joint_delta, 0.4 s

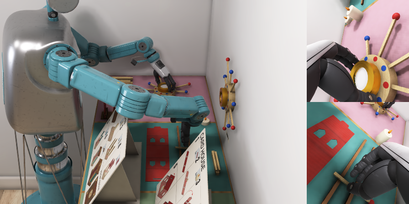R joints 91 58 -105 76 122 -57 -68, 500 -342 44, -11 -11 -99, 28 95 -14, 11, tips 15 34 124, 21 60 125, 4 60 125. L joints 42 16 -31 89 41 -73 -39, 570 99 43, 23 10 -97, -42 91 -1, 62, tips 16 -8 125, 21 -85 125, 4 -84 125. Torso joints 288. Base. Camera -50 -1600 1067, 27 81 -52, 95 -31 1

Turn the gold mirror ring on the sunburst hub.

R500500500500499500501501t500500500i500500500m500500500 L498500499497501504496485t501477498i499515499m500508499 B500500500
